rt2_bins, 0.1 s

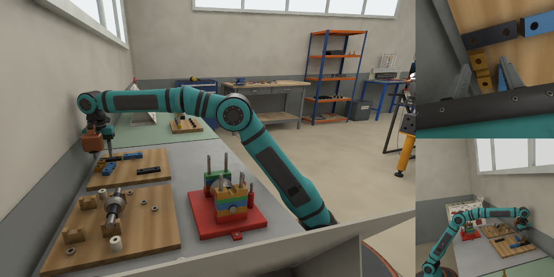R 894 -367 915, 0 0 -100, -100 2 0, 50. Base. Camera 667 551 1282, -23 -91 -34, -97 25 -1

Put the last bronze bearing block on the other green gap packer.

0 128 128 128 128 128 128 101 128 128 128
